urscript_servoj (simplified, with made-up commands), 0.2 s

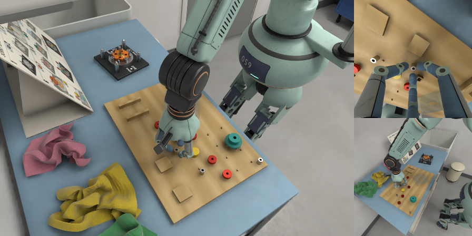R joints -19 44 88 -3 41 111, 516 184 37, 0 0 -100, 0 -100 0, 21, tips 0 -19 146, 16 9 146, -16 9 147. Torso joints 289. Base. Camera 740 479 606, -38 -52 -77, -85 53 6
servoj([-0.3297, 0.7663, 1.5438, -0.0585, 0.7204, 1.9437])
rq_move(216)
set_thumb([0.000, -0.019, 0.146])
set_index([0.016, 0.009, 0.146])
set_middle([-0.016, 0.009, 0.147])
set_torso([0.289])
set_base([0.000, 0.000, 0.0000])

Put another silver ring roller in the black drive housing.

servoj([-0.3282, 0.7772, 1.5448, -0.0592, 0.7081, 1.9431])
rq_move(217)
set_middle([-0.017, 0.009, 0.146])
